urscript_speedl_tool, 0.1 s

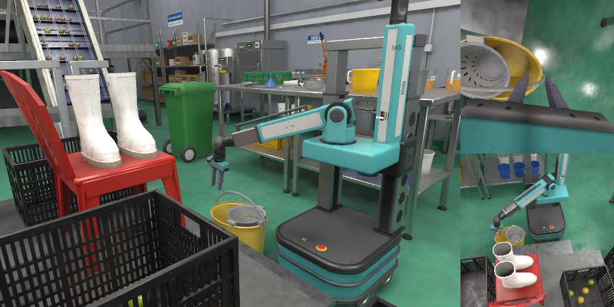R -102 690 1708, -13 98 13, -69 -18 70, 44. Camera 1107, -1 28 96, 100 3 0

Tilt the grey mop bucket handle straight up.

speedl(in_tool([0.036, 0.032, -0.179, 0.02, 0.01, 0.00]), a=5)
rq_move(88)
